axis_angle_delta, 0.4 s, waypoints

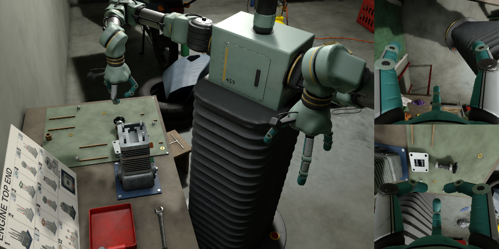R 288 -395 193, 0 0 -100, -86 -52 0, 34, tips 0 -27 133, 21 12 132, -20 12 132. L 338 300 387, 0 0 -100, 0 -100 0, 142, tips 0 82 147, 71 -41 147, -71 -41 147. Base. Camera 993 471 971, -61 -47 -63, -63 77 3

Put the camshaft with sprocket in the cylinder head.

right position: -4.2 -7.1 -11.5; rotation: -0.01 0.00 1.00 20.5; gripper: 3.0; thumb: 0.0 0.4 0.0; index: -0.1 0.0 0.0; middle: 0.0 -0.1 0.0
left position: 0.0 0.0 0.0; rotation: 0.99 0.14 0.03 0.1
base: 0.0 0.0 0.0
